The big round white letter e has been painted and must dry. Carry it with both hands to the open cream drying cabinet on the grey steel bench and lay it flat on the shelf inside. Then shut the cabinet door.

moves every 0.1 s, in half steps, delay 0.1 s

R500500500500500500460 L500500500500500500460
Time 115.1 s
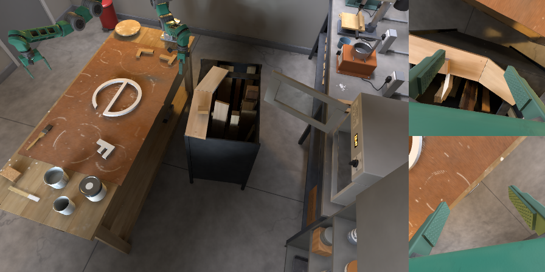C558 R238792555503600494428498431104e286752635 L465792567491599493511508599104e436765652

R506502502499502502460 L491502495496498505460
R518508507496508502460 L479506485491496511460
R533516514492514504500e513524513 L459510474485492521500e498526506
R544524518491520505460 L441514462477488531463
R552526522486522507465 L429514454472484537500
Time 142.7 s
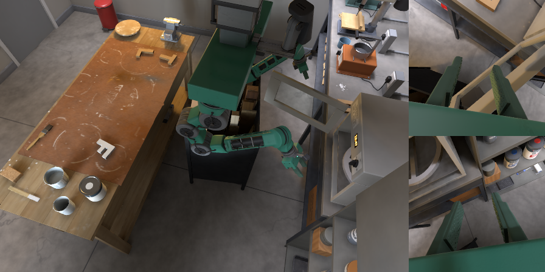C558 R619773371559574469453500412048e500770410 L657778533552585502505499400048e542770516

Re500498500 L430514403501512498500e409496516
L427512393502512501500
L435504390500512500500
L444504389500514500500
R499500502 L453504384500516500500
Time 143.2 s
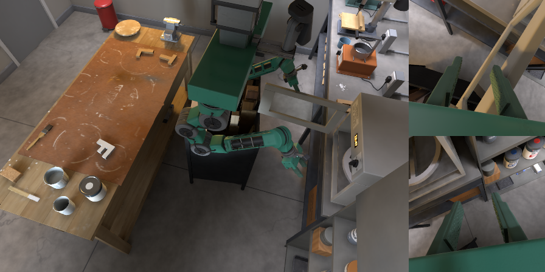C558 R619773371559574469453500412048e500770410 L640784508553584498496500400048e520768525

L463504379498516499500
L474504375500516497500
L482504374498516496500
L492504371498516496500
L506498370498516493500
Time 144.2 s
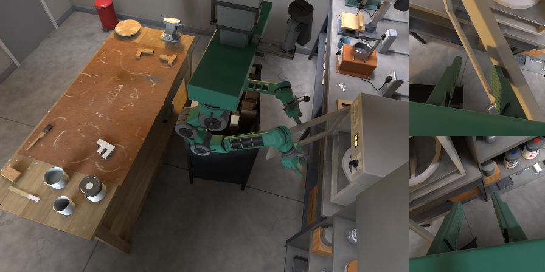C558 R619773372559574468453500412048e500770410 L637784451558580483472500404048e545774527

L564498394496510489500
L572498404496508489500
L575498409493508489500
L579498417495508491500
L580498426496506492500
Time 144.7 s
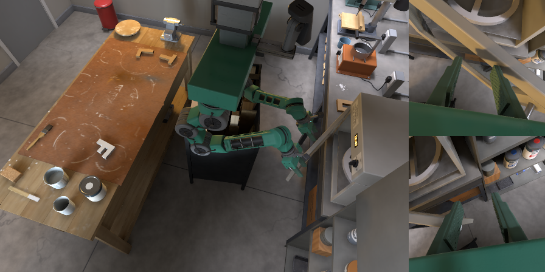C558 R619773371559574468453500412048e500770410 L652784425564573477465500406048e559775509

L581498437496504492500
L579498448
L573500459497502495500
L566498467497502495500
L559500476498502496500
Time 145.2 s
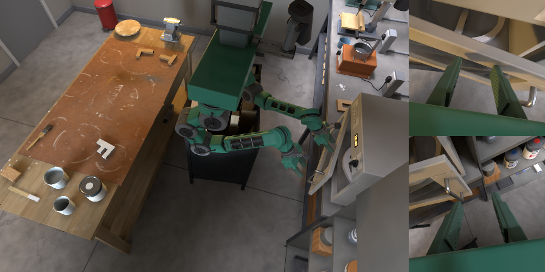C558 R619773371559574468453500412048e500770410 L671783410567570473462500407048e571771495

L552500481
L543500486500502497500
L532498490
L502492501498500499500
L470482509
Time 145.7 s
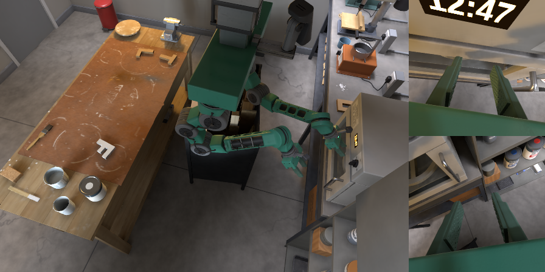C558 R619773371559574468453500412048e500770410 L682783405568568471461500408048e578768490

L435474519
L418466523
L420466525
L434470521
L460482514
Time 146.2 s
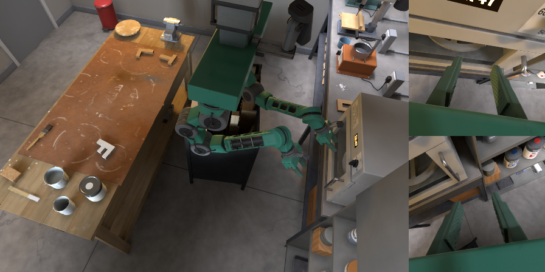C558 R619773371559574469453500412048e500770410 L668777409568567471461500408048e571771495

hold
hold
L501500498
L498500499
hold
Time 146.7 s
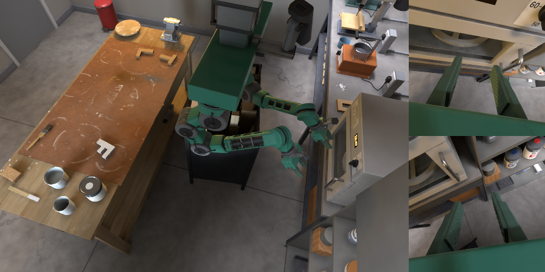C558 R619773371559574469453500412048e500770410 L663775411568567471461500408048e568772497

hold
hold
hold
hold
hold
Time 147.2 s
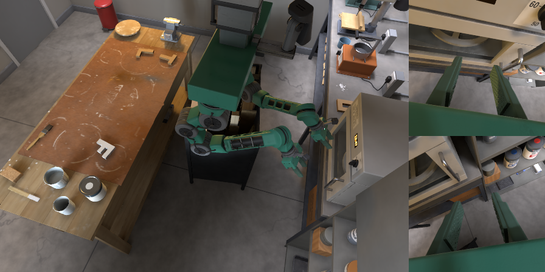C558 R619773371559574469453500412048e500770410 L663775410568567471461500408048e568772497

hold
hold
hold
hold
hold
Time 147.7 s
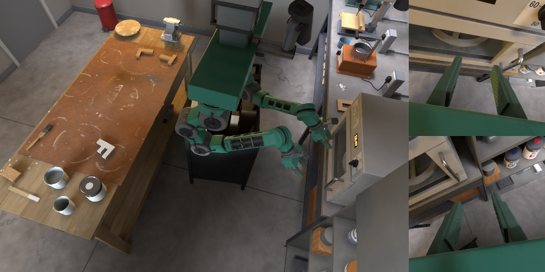C558 R619773371559574469453500412048e500770410 L663775410568567471461500408048e568772497

done
